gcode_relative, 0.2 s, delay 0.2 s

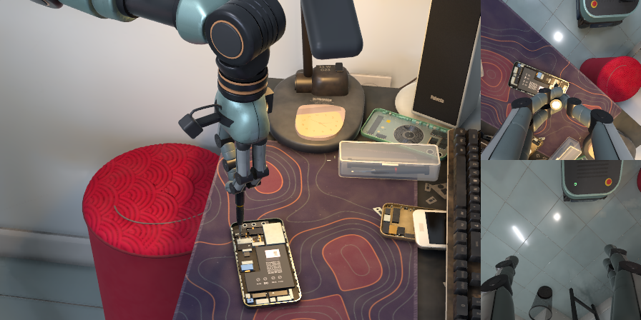R 433 -237 65, 0 0 -100, 0 100 0, 126, tips 0 -75 146, 12 74 147, -12 74 147. L 472 574 123, -6 -3 -100, -99 13 5, 0, tips 0 5 145, 12 -5 146, -12 -4 146. Camera 1127 124 826, -63 44 -65, 58 81 -1

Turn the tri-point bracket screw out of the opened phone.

T2 G91 G1 X2.3 Y1.4 Z-0.4 A0.0 B-0.2 C-24.4 S0.0
